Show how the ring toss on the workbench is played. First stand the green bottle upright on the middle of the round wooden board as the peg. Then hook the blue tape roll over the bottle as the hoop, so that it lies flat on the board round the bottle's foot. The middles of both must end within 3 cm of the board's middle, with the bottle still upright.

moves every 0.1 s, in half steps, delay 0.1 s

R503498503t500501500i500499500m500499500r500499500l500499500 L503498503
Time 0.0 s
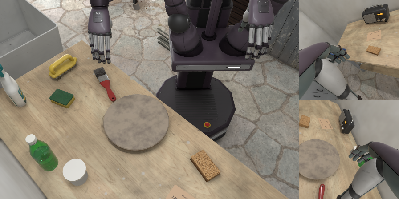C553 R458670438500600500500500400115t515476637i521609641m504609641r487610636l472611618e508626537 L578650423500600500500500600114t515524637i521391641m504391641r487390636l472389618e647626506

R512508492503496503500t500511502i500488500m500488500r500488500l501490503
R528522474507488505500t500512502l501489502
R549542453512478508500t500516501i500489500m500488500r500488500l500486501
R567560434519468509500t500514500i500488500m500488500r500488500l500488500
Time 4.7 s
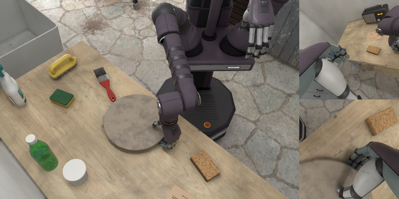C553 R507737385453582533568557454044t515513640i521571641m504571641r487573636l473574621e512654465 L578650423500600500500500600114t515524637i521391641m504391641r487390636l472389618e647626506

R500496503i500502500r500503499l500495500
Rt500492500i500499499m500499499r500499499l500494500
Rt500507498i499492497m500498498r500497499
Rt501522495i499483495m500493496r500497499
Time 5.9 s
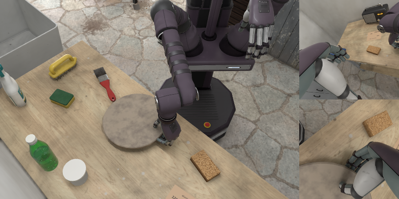C553 R507733385457586529570552451026t515519639i522559640m504559641r488566636l473557621e511652468 L578650423500600500500500600114t515524637i521391641m504391641r487390636l472389618e647626506

R481442515477500466500t501506499i499494498m500497498
R478440517477500466500t501503500i499496499m500498499
R475436520477500466500t502503500r500498499
R468426524476500465500t501504500
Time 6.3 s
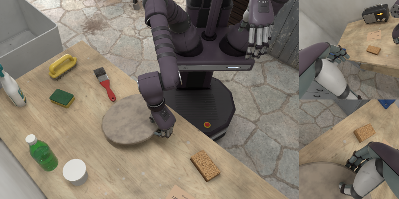C553 R504724387474595517578531446028t515518639i521561641m504560641r488566636l473557621e503647477 L578650423500600500500500600114t515524637i521391641m504391641r487390636l472389618e647626506

R462418529475500463500i500494498m500497498
R456420532475500463500r500499500
R455426533476500465500t501505500
R461442528481500471500t501506500i499493497
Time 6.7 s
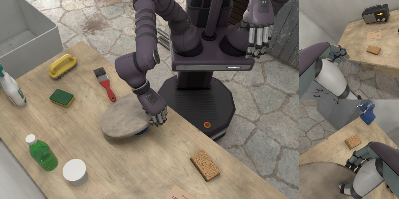C553 R499711391494600503582507444029t515517639i521561641m504561641r487566636l473557621e497642488 L578650423500600500500500600114t515524637i521391641m504391641r487390636l472389618e647626506

R469458523485500478500m500496498
R481474515491500484500
hold
R498494504i500492497
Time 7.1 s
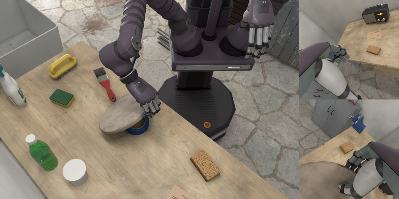C553 R494704394505600496582493444029t515517639i521562641m504561641r487566636l473557621e493641494 L578650423500600500500500600114t515524637i521391641m504391641r487390636l472389618e647626506

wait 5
R503500503
hold
hold
hold
R488484511493500490500 L486516497501504504500
R474470521488500481500 L466534490501508510500
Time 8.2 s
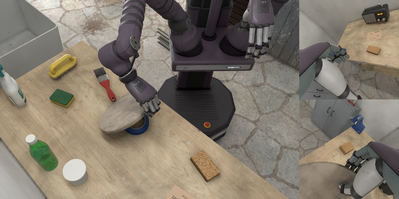C553 R494704394506600496582493444029t515517639i521561641m504561641r487566636l473557621e493641495 L578650423500600500500500600114t515524637i521391641m504391641r487390636l472389618e647626506

R456454532480500472500 L443556482504512516500
R447450537479500468500 L427572477503514521500
R452456533480500472500 L419580474503516524500
R465468527485500478500 L416586471503518524500
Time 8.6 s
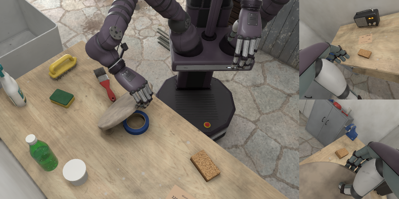C553 R488697399519597486580476445029t515517639i521561641m504561641r487566636l473557621e491640499 L567660419491600502507498600114t515524637i521391641m504391640r487390636l472389618e646627503

R479482516489500485500 L415586469505520526500
L414588471505520526500
L414586471505518526500
L415586472503518527500
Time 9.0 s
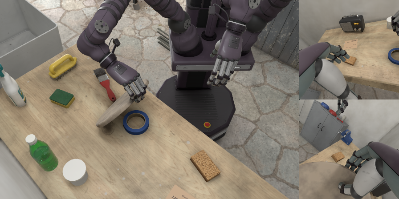C553 R484693401525595481578468446029t516517639i521561641m504560641r487566636l473557621e489640502 L551676414477597507519497598114t515524637i521391641m504391640r487390636l472389618e644629496

L414586471503518527500
L414588471503518527500
L414588471505518526500e474546424
L414588471505518526500
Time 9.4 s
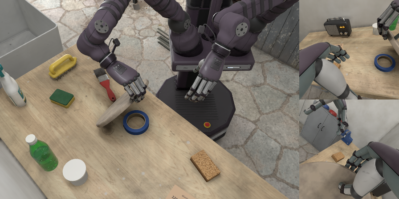C553 R484693401525595481578468446029t516517639i521561641m504560641r487566636l473557621e489641502 L535691409464593513530498595114t515524637i521391641m504391640r487390636l472389618e639634485

L412588469504518529500
L414588468503518527500
L414588468503518527500
L412588469505518526500
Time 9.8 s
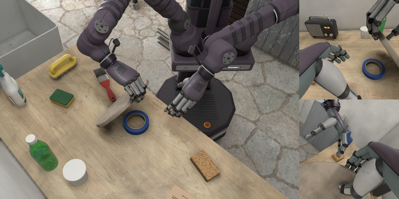C553 R484693401525595481578468446029t516517639i521561641m504560641r487566636l473557621e489640502 L519706404453586521541500591114t515524637i521391641m504391640r487390636l472389618e634644471

L412588469505518526500
Rt500506500m500495497 L412586469505518526500
L418582469503516524500
L426574473502514523500
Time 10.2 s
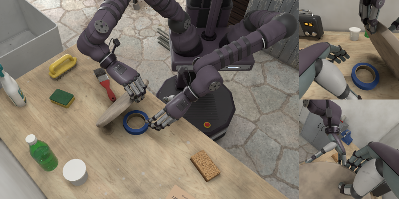C553 R484693401525595481578468446029t516517639i521561641m504560641r487566636l473557621e489640502 L503721399444577530551504586114t515524637i521391641m504391640r487390636l472389618e626661457

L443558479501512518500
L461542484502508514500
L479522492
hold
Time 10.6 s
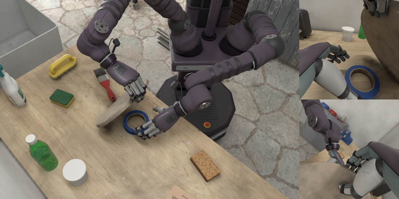C553 R484693401525595481578469446029t516517639i521561641m504560641r487566636l473557621e489640502 L492731396439571535557508582114t515524637i521391641m504391640r487390636l472389618e620679448

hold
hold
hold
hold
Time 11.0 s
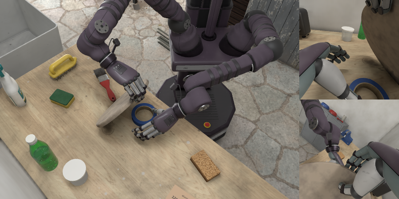C553 R484693401525595481578469446029t516517639i521561641m504560641r487566636l473557621e489640502 L492731395438570535557508582114t515524637i521391641m504391640r487390636l472389618e619682448

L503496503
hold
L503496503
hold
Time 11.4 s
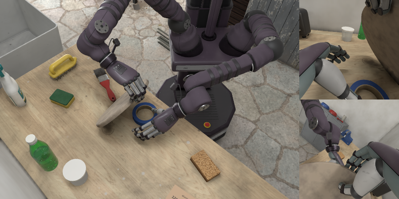C553 R484693401525595481578469446029t516517639i521561641m504560641r487566636l473557621e489640502 L492731396438570535556508582114t515524637i521391641m504391640r487390636l472389618e619681448

hold
L515498516499504501500
L527498532499508501500
L539504551500512500500e554494497
L538514563500514500500
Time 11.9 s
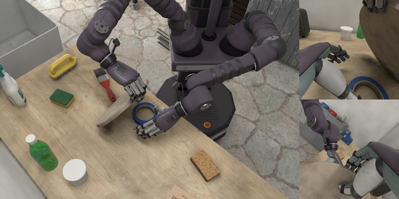C553 R484693401525595481578469446029t516517639i521561641m504560641r487566636l473557621e489640502 L494731399439570537559509581114t515524637i521391641m504391640r487390636l472389618e622680448

L521530559
L496542549500508500500
L478542539
L475536531
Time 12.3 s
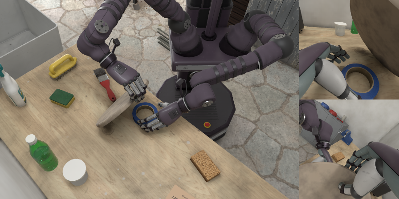C553 R484693401525595481578469446029t515517639i521561641m504560641r487566636l473557621e489641502 L497737408441570540563509577114t515524637i521391641m504391640r487390636l472389618e627678448

L475522526
L479510522
L487502515
Rt500505499 L494500508
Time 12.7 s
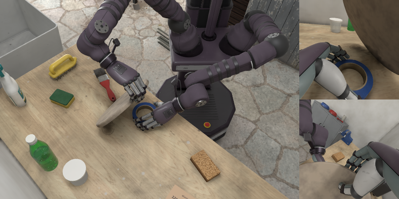C553 R484693401525595481578469446029t516517639i521561641m504560641r487566636l473557621e489641502 L493741412442570541564509577114t515524637i521391641m504391640r487390636l472389618e623678448

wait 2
Rt500508499i499491496
Rt500511499i499489496m501494497
Rt500512499r500499500 Lt500490502i500512500m500512500r500512500l501509503
Lt500495502i500503501m500502500r500506500l501504502
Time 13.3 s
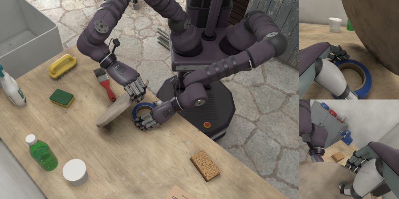C553 R484693401526595481578468446029t515517639i521561641m504560641r487566636l473557621e489641502 L492741413442570541564509577114t515524637i521391641m504390640r487390636l472389618e621677449

Lt500486504i500506501m500503500l500502501
Rt500511499 Lt501472506i499511502m500505501
Rt500510499 Lt500463506i499519502m500511501
Rt500509499i499490496 Li499519502m500514501r500506501
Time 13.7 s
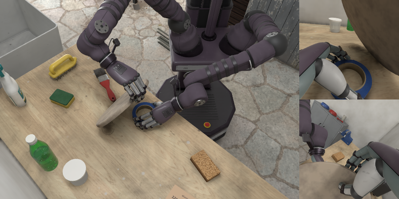C553 R484693401525595481578469446029t515517639i521561641m505560641r487566636l473557621e489641502 L492741413442570541564509577106t515516640i521396641m504392641r487396636l472393620e621677449

Rt500508499 L509490498t499467503i498518499m501523499r501509501l500504500
L517472489
L538456473500498500500t498467503m502523499l500503500
Rt500509499 L562450452m502521499
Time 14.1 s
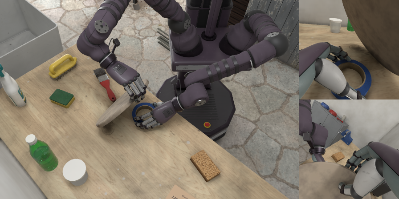C553 R484693401525595481578468446029t516517639i521561641m505560641r487566636l473557621e489641502 L493740412442570541564509577101t516513641i522402642m502392641r487396636l472398621e623677449

Rt500510499 L584452434500496500500
Ri499489496 L594458425e574540483
L595460424500496500500e570542488
L597462422
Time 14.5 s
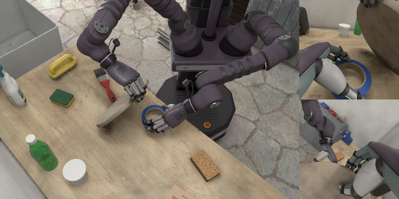C553 R484693401525595481578469446029t515517639i521561641m505560641r487565636l473557621e489640502 L505732402441570539562509578101t516513641i522402642m503392640r487396636l472398621e634680447

R509506498500500500500 L597462422500496500500t497466504m503520500r501507501
R522516488505500506500 L598462424
R539532478512500516500 L598464424500496500500
R555548466517498525500 L597464422
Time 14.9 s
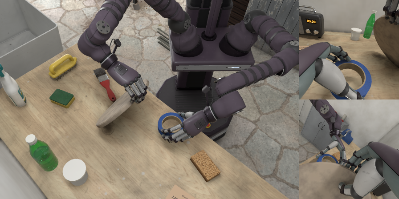C553 R485694400524596483579471445029t515517639i520561641m505560641r487565636l473557621e489640502 L522726387440571538560509579102t515514641i522403642m503392641r487397636l472398621e644686446

R563562462520498531500 L597462422500496500500t499466504i498515501
R564570460523500534500 L597462422500496500500
R560576462523500534500 L594464428500496500500
R557580464521500535500 L585466433
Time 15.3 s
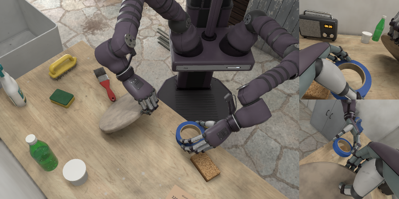C553 R494704394506600496582493443029t515517639i520561641m505560641r487566636l473557621e493641495 L538719373439571536558508581101t514514641i522403642m503392641r487397636l472398621e647689445

R552586466521500535500 L572472445500498500500e482516495
R548590470521500535500 L553478460500498500500
R541590474523500534500 L535486476
R535586479521500532500
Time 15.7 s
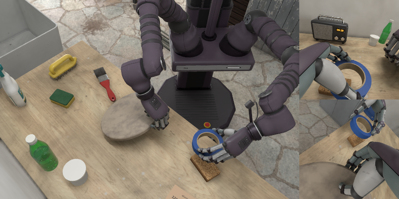C553 R502719389484598512581520444029t515517639i520561641m505560641r487566636l473557621e499644484 L551715362439570536557508582101t514514641i522403642m503392641r487397636l472398621e645691445

R528578483517500528500
R522566488513498523500 L501498501
R516552494511498517500t502509499i500490496
R512540495506500513500
